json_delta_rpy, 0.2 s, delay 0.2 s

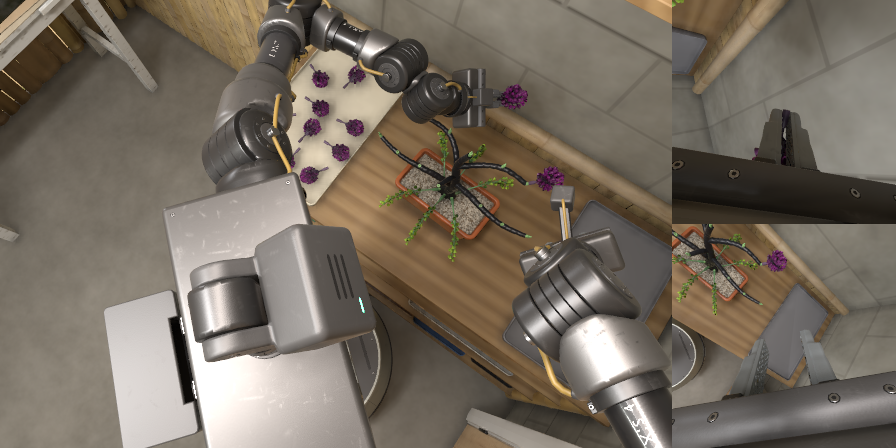R 479 8 1293, 47 28 -84, 88 -6 48, 36. L 580 361 1078, 86 4 -50, 21 87 44, 7. Base. Camera 136 -67 1983, 4 28 -96, 96 -27 -4

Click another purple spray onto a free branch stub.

{"left": {"position": {"x": 0.1, "y": -26.9, "z": 3.3}, "rotation": {"roll": -5.1, "pitch": -1.1, "yaw": 6.2}, "grip": 0.00}}
